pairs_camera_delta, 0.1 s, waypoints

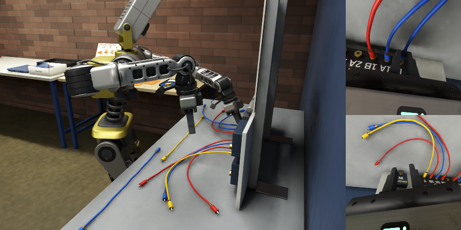R 61 41 873, 15 92 37, 1 -37 93, 28. L 317 44 1242, 44 89 14, 42 -34 84, 13. Base. Camera 569, -1 -93 -37

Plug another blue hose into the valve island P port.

R: position x=+0 y=+0 z=+0 rotation rx=-0.3 ry=+0.1 rz=-0.3 | L: position x=+11 y=+1 z=-4 rotation rx=+0.1 ry=-0.1 rz=+0.3 grip=-13
